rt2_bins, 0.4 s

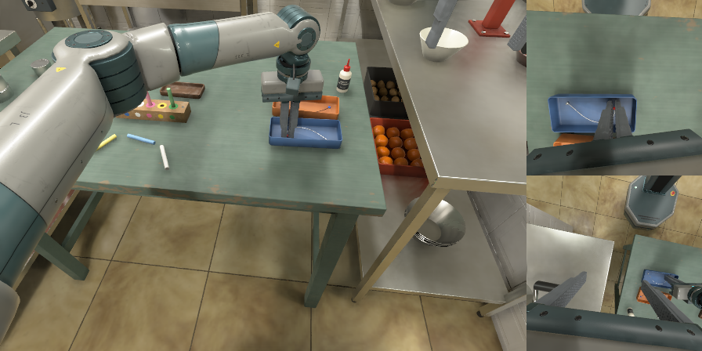R 645 -326 287, 0 0 -100, 0 100 0, 128. L 690 -26 17, 0 0 -100, -13 99 0, 6. Camera 134 3 519, 64 4 -77, 6 -100 0

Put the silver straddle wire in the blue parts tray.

0 128 128 128 128 128 128 0 128 129 128 128 128 128 218
